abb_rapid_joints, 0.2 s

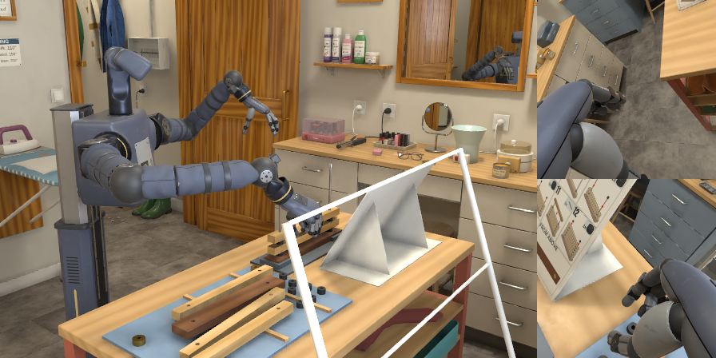R joints 94 57 -92 81 94 -51 28, 655 -301 157, -2 33 -94, 100 4 -1, 19, tips 15 23 124, 15 70 125, 6 43 74, -10 40 66, -22 39 60. L joints 15 78 26 116 81 -98 20, 417 445 278, 0 0 -100, -100 0 0, 96, tips 15 12 123, 21 -106 124, 4 -106 125, -13 -107 122, -28 -104 102. Torso joints 676. Base. Camera 760 -1720 687, -14 96 -26, 99 14 0
T_ROB_R: MoveAbsJ [93.5,57.4,-91.6,81.4,93.7,-50.8,27.7], vmax, fine, tool0;
T_ROB_R: g_MoveTo 19.1;
T_ROB_R: Set_thumb [15.2,22.8,124.2];
T_ROB_R: Set_index [15.0,70.3,125.1];
T_ROB_R: Set_middle [6.2,43.5,73.8];
T_ROB_R: Set_ring [-9.7,40.1,66.2];
T_ROB_R: Set_little [-21.5,39.1,59.5];
T_ROB_L: MoveAbsJ [15.2,77.7,26.2,116.1,81.4,-98.5,20.5], vmax, fine, tool0;
T_ROB_L: g_MoveTo 96.0;
T_ROB_L: Set_thumb [15.1,12.0,123.1];
T_ROB_L: Set_index [21.1,-105.6,124.2];
T_ROB_L: Set_middle [4.0,-106.2,125.3];
T_ROB_L: Set_ring [-12.6,-106.9,121.5];
T_ROB_L: Set_little [-28.2,-104.4,102.2];
Set_torso [675.8];
Set_base [0.0,0.0,0.0];

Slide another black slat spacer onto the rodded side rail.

T_ROB_R: MoveAbsJ [84.2,52.2,-85.6,63.2,108.9,-50.0,3.4], vmax, fine, tool0;
T_ROB_R: g_MoveTo 19.0;
T_ROB_R: Set_thumb [15.3,22.8,124.2];
T_ROB_R: Set_index [14.7,70.6,125.1];
T_ROB_R: Set_middle [5.6,43.5,73.8];
T_ROB_R: Set_ring [-9.7,40.2,65.9];
T_ROB_R: Set_little [-21.0,38.8,59.9];
T_ROB_L: MoveAbsJ [15.2,77.7,26.3,116.0,81.4,-98.5,20.4], vmax, fine, tool0;
